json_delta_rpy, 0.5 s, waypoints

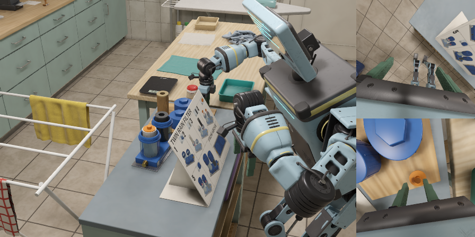R 293 -549 868, -1 1 -100, -56 -83 0, 38. L 383 199 1082, 0 0 -100, 0 -100 0, 110. Base. Camera 802 1201 1876, -18 -84 -51, -98 21 -1

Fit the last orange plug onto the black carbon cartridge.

{"right": {"position": {"x": -5.2, "y": -5.0, "z": -10.0}, "rotation": {"roll": -0.4, "pitch": 0.1, "yaw": -0.4}}, "left": {"position": {"x": -0.2, "y": 0.2, "z": 0.4}, "rotation": {"roll": 0.0, "pitch": 0.1, "yaw": 0.1}}, "base": {"forward": 0.0, "left": -0.1, "turn_left": 0.0}}
